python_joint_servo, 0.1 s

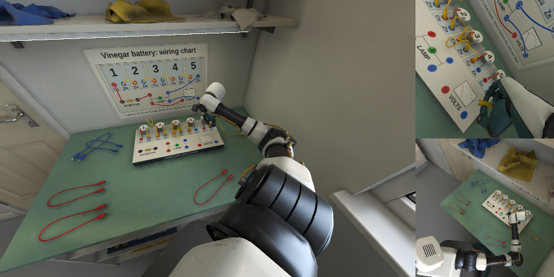R joints 10 62 101 49 -91 23, 403 -538 976, -35 -3 -94, 89 -31 -32, 2, tips 18 34 106, 19 57 108, 6 45 62, -10 43 56, -22 42 51. Torso joints 380. Base. Head -50 45. Camera 51 -69 1483, 44 -54 -72, -77 -64 1
arm.servo_j([0.173, 1.081, 1.762, 0.851, -1.582, 0.409])
arm.gripper.move(0.002)
arm.move_thumb(0.018, 0.034, 0.106)
arm.move_index(0.019, 0.057, 0.108)
arm.move_middle(0.006, 0.045, 0.062)
arm.move_ring(-0.010, 0.043, 0.056)
arm.move_little(-0.022, 0.042, 0.051)
torso.move(0.380)
base.move(0.000, 0.000, 0.000)
head.move(-0.881, 0.785)

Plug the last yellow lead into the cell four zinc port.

arm.servo_j([0.186, 1.070, 1.724, 0.962, -1.465, 0.103])
arm.gripper.move(0.000)
arm.move_thumb(0.019, 0.044, 0.101)
arm.move_index(0.021, 0.047, 0.102)
arm.move_ring(-0.010, 0.044, 0.055)
